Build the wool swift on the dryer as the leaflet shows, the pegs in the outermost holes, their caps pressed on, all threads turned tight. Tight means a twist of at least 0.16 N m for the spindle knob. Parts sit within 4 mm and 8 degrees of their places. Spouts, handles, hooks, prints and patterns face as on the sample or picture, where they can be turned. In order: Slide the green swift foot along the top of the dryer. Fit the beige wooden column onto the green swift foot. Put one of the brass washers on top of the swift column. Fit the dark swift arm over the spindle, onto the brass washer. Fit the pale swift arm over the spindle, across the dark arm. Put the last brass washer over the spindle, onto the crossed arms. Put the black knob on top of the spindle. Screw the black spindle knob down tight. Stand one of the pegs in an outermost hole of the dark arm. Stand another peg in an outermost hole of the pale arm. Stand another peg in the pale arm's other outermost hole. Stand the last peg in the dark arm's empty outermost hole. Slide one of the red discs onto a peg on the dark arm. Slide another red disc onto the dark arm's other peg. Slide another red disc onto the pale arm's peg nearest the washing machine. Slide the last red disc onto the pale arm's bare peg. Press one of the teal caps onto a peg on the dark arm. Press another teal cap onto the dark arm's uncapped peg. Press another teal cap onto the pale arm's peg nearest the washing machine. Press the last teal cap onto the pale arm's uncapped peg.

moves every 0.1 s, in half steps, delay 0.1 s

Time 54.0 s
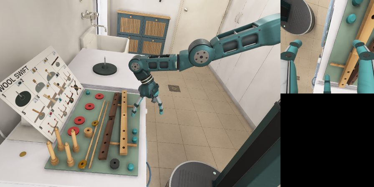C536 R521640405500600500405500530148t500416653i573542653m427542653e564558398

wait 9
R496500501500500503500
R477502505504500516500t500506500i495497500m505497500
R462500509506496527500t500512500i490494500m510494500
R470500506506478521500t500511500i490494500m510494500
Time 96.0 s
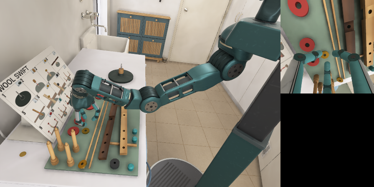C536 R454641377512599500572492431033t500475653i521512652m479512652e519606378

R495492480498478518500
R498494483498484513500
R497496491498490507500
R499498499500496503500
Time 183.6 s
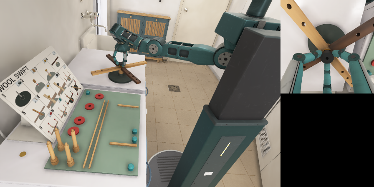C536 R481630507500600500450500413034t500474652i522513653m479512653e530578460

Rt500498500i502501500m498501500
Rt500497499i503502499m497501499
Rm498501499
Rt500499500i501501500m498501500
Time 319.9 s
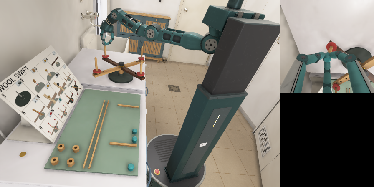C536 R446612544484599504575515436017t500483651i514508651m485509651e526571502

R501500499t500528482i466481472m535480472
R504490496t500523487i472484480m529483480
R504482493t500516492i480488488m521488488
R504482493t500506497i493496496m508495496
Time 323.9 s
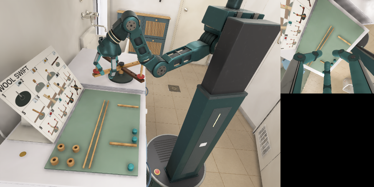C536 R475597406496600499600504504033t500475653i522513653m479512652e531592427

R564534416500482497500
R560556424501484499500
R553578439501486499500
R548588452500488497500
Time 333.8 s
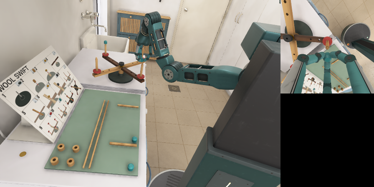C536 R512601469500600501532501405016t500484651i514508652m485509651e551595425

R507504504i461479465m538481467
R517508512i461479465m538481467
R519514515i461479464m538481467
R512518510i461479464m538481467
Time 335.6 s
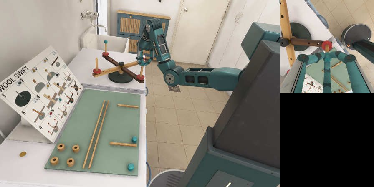C536 R515609471500600501532501405016t500484651i514508652m485509651e554601425

R504532493i461480465m538481467
R503534497i461480465m538481468
R500532500i461480465m538481468
R499520501
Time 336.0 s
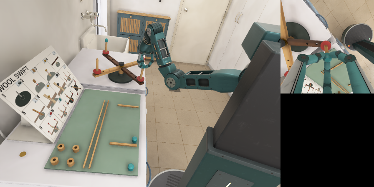C536 R517612470499600502532503405016t500484651i514508652m485509651e555605423

R499504501496500496500
R496492504t500526484i467481473m532481475
R493482507t500521488i472484479m527484481
R493482507t500511495i485491492m514492493
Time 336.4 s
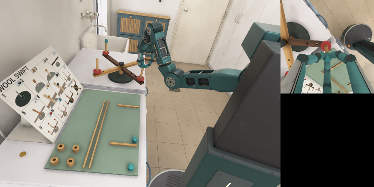C536 R516611470500600502532502405016t500484651i514508652m485509651e555604424

R497484503t500501500i499500500m501500500
R499492501t500499500i500500499m499500500
R500496503t500499499i500500499
Rt500499499i501500499m499500499
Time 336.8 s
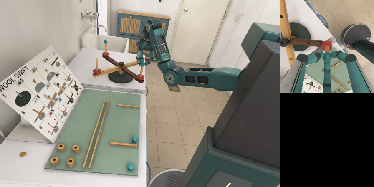C536 R515608471500600501532501405021t500482652i516509653m483510652e554600425

R499498501t500498499i502501499m498501499
R500498500t500497500i502501500
Rm498501500
Ri503501501
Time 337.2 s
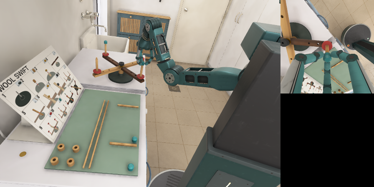C536 R515608471500600501532501405025t500480651i518510652m482511651e554600425

Rt500498501m498501501
Rt500498501i502501500
R496484496500498500500t500497501i502501500m498501501
R490458490500496500500
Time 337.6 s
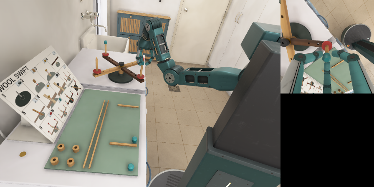C536 R515608471500600501532501405030t500477652i520512652m480512652e554600425

R473450468500490500500
R450464438500480500500
R435478416500474500500
R431484409500470500500
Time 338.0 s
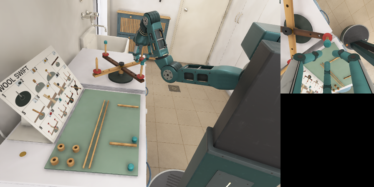C536 R508600463500600501542501409032t500475652i521512652m479512652e549595423

R435488407499470499500
R441492405499470499500
R444494402500472500500
R447498399500472500500
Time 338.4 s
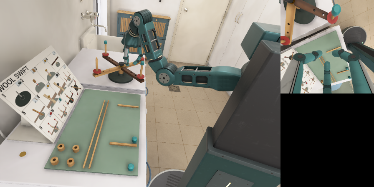C536 R495598443501600501560500420033t500475652i522512652m479512652e541593412

R450500397500470500500
R454502395499470501500
R459506395499470501500
R467514394500472500500
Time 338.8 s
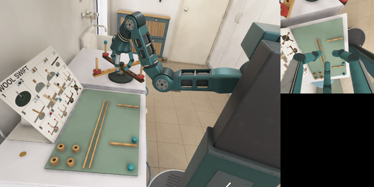C536 R484598422500600501575501434033t500475652i522512652m479512652e536593399

R476530399500472500500
R486550403499474499500
R497568412497478500500
R508578421499480501500
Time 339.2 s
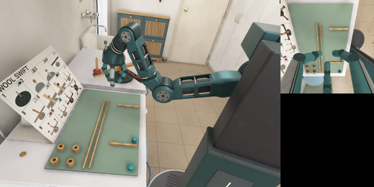C536 R480605402501600502586500450033t500475652i522512652m479512652e535598387

R519582427500482500500
R526584429500482500500
R526576437500484500500
R524560450499488499500
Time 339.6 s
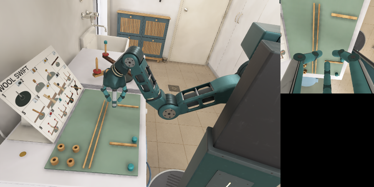C536 R484622387500600502592500461033t500475652i522512652m479512652e542613378

R518536469499492499500
hold
hold
hold
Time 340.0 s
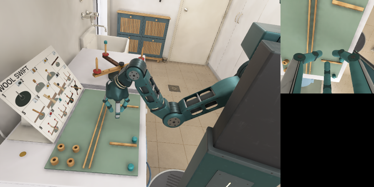C536 R487629381501600501594500466033t500475652i522512652m479512652e547620374

R500500500
hold
B501500501
B505500508
B513500520
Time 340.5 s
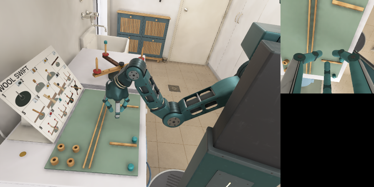C536 R487629381501600501594500466033t500475652i522512652m479512652e547620374

B522501535
B531501548
R500500503 B538502559
R500500500 B544503567
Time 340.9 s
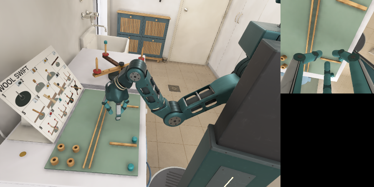C536 R487629378501600501597500474033t500475652i522512652m479512652e548620376

B547503575
B550503577
B550504578
B550504578
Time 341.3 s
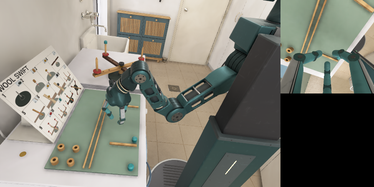C536 R489629371500600501600500494033t500475652i522512652m479512652e549620382

B547503573
B543503565
B536502557
B529502546
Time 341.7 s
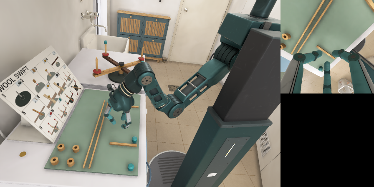C536 R493629365500600501599500516033t500475652i522512652m479512652e549620389

B521501531
R501500499 B512501518
R500500500
R500500500
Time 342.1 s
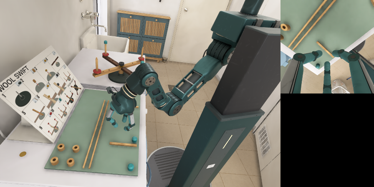C536 R494629363500600501597500525033t500475652i522512652m479512652e548620392

hold
hold
hold
hold
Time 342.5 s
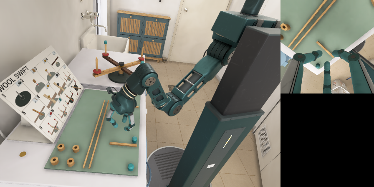C536 R495629363500600501597500525033t500475652i522512652m479512652e548620392

R507508472500492500500 B500500500
R515518442500486500500
R524528417500478500500
R530532409500476500500
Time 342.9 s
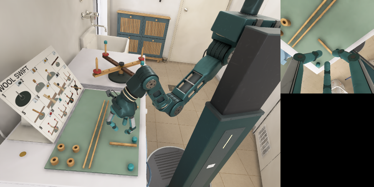C536 R496630358500600501595500530033t500475652i522512652m479512652e549620390

R537536405497474500500
R540534408497476500500
R538530423497480500500
R529520443497484500500
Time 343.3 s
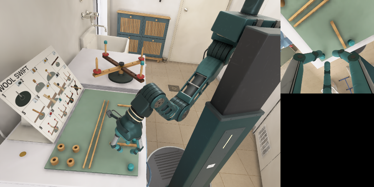C536 R503637339500600501589499546033t500475652i522512652m479512652e555620383

R518512469
hold
hold
hold
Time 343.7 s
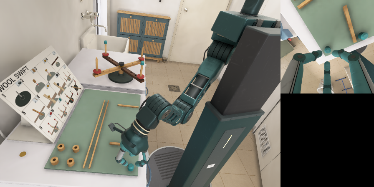C536 R507640331500600500585500553033t500475652i522512652m479512652e558620380

hold
hold
R501528501
R501556501t500502500i498499500m502499500
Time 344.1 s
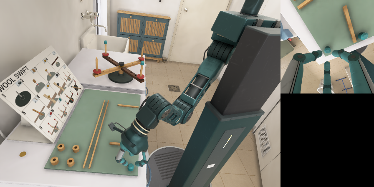C536 R507640331500600500585500552033t500475652i522512652m479512652e558620381

R503564503t500505500i496497500m504498500
R501546501
R500526500t500505500i496497500m504498500
Rt500505500i495497500m504498500
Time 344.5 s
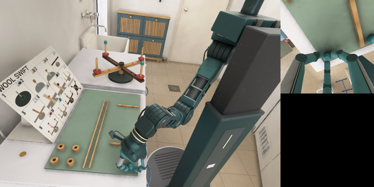C536 R507652331500600500585500552024t500480652i518510653m482510652e561625384

Rm504498500
R501500501t500505497i492495496m508496496
Rt500518490i477487484m523487484
Rt500529481i465480470m535480470
Rt500531479i462478466m538478467
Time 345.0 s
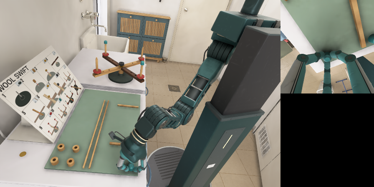C536 R507652331500600500585500552018t500483652i515509652m485509652e561625384

Ri463479467
R500496500t500530480m537479468
R499480499
R491464503500502500500
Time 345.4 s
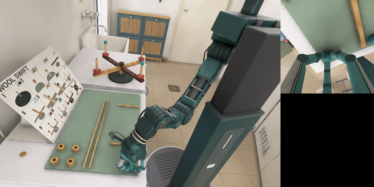C536 R507652331500600500585500552016t500484651i514508651m485509651e561625384

R463460521500510500500
R429464542500520500500
R412470558501526499500
R409472564500526500500
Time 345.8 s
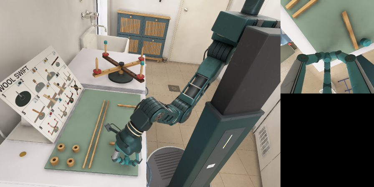C536 R500645335500600500589500546016t500484651i514508651m485509651e556621383

R413472568500526500500
R417470572500526500500
R421470577500526500500
R424470580501526501500
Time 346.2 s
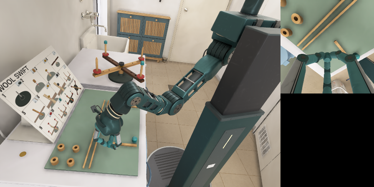C536 R482639349501600500596499529016t500484651i514508651m485509651e545614388

R428470584501526501500
R432470586500526500500
R438470589500526500500
R440468591501526501500
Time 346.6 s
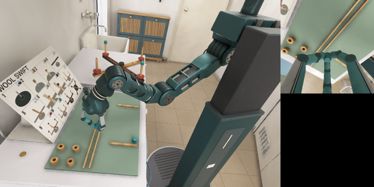C536 R467633366501600500599499511016t500484651i514508651m485509651e535607395

R445468593501524501500
R449468595500524500500
R454468598500524500500
R459468602500524503500
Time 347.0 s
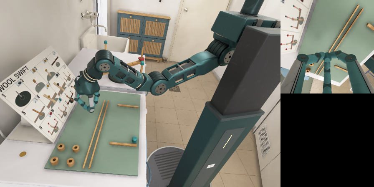C536 R455627385501600500600499493016t500484651i514508651m485509651e528599403

R464468602500524503500
R468468604501524501500
R473466605500524500500
R477466607500524500500
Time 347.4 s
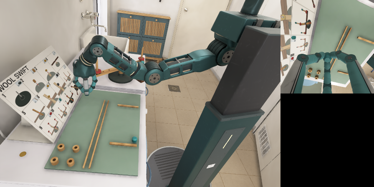C536 R448620406500600500597500476016t500484651i514508651m485509651e522592413

R482466607500524500500
R485466607501524501500
R491466607503524500500
R497466607503524500500
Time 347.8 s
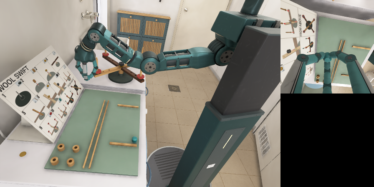C536 R444613428500600499592500460016t500484651i514508651m485509651e519585425

R499466608500522500500
R505466608500522500500
R511466608501524501500
R515466604501524501500
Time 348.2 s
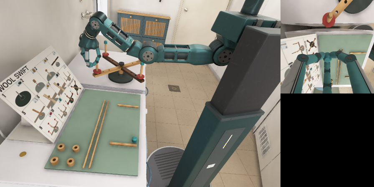C536 R443606450501600500584499445016t500484651i514508651m485509651e517577436

R514470588500518500500
R512478565500514500500
R506488536
hold
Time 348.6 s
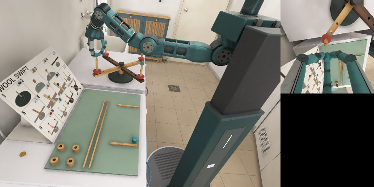C536 R446601469500600500575500434016t500484651i514508651m485509651e518571446

R500500500
hold
hold
R497508511
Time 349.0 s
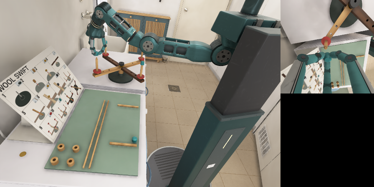C536 R446600470500600500575500433016t500484651i514508651m485509651e518570446

R494516520501500499500
R495522518
R498520510
R500518503
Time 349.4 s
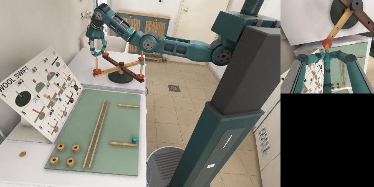C536 R446603473501600501575500433016t500484651i514508651m485509651e518569448

R500516500
R500514500
R500514500
R500514500
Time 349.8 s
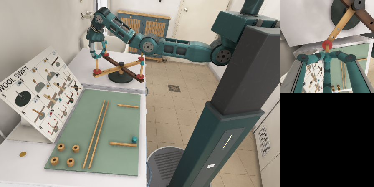C536 R446606473501600501575500433016t500484651i514508651m485509651e519572448

R500512500
R500506500
hold
hold
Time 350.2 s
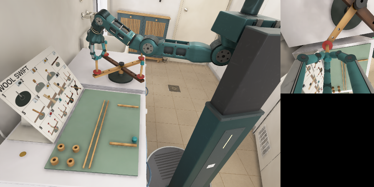C536 R445609473501600501575500433016t500484651i514508651m485509651e519574448

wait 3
R501500501
hold
hold
R497510497t500529481i463480467m537479467
R495522494i463480467
R495532494i463480467
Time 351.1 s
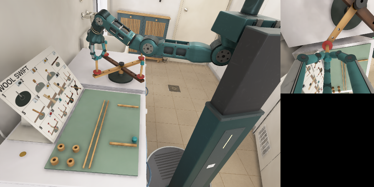C536 R445609473500600501575500433016t500484651i514508651m485509651e519574448

R497534497i463480467
R500536497i463480468
R500534500i463480468m537479468
R500518503
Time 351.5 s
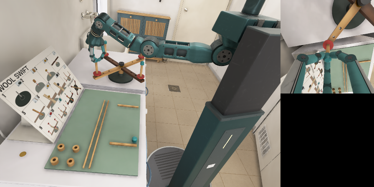C536 R445612472499600501575502434016t500484651i514508651m485509651e519576447

R501502504t500528482i466480472m535480471
R504490507t500522487i471484479m529483479
R508482509t500515492i480488487m521488487
R508482506t500505498i492496497m508496497
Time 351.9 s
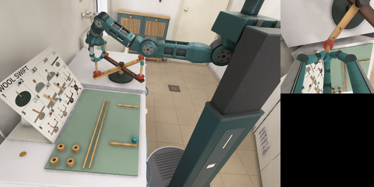C536 R445611473501600501575500433017t500484651i514508651m485509651e519575447

R506488503t500500499i499500500m501500500
R501492501t500499500i500500499m499500500
R501496501t500499499i500500499m499501499
Rt500499500i501500499m499501499
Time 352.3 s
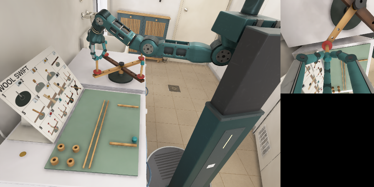C536 R446608474501600501575500433021t500482651i516509652m483510652e519574448

Rt500498499i501501499m498501499
Rt500498500
Rt500499500
Rt500499501i502501501m499501501
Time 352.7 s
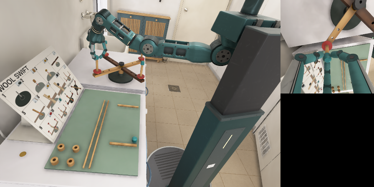C536 R446608474501600501575500433024t500480651i517510651m482511651e519574448

R499496499t500497501i503502501m498501501
R497476491t500497501i504502501m498501501
R496456479500496500500t500497501m498501501
R493464443500488500500i502501501
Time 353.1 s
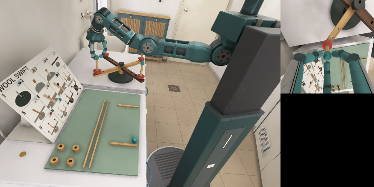C536 R446605473501600501575500434030t500477652i520512652m480512652e519573448

R493486408500480500500
R494502388500478500500
R497504385500478500500
R504504387497476500500
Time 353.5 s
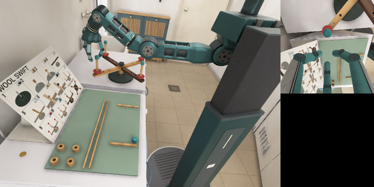C536 R444602454500600501583500444033t500476652i522513653m479512653e517574439

R511500389497476500500
R516498392499476499500
R520500390500476500500
R525500392500476500500
